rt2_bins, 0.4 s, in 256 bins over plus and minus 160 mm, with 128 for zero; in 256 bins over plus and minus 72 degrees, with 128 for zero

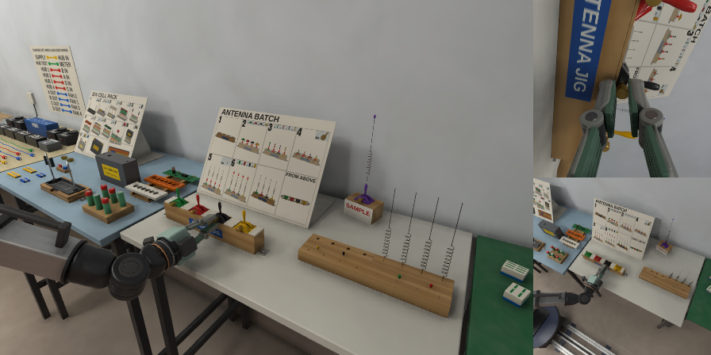R 547 588 59, 1 100 0, -30 0 95, 11. Base. Camera 1034 119 476, -51 76 -41, 83 55 -2

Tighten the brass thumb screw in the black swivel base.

0 128 128 128 128 216 128 237 128 128 128
